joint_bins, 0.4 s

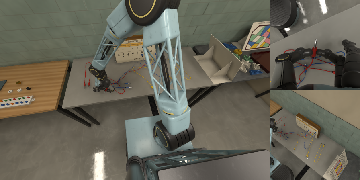R joints -15 31 31 120 -27 32 -1, 482 378 63, 2 6 -100, 41 91 6, 8, tips 0 -19 157, 30 96 176, 0 13 160, -30 97 175. Torso joints 495. Base. Camera 8 194 781, 52 -8 -85, -14 -99 0

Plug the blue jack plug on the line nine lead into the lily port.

173 104 160 125 152 154 65 0 128 128 128 128 128 128 128 128 128 128 126 129 128 128 128 128
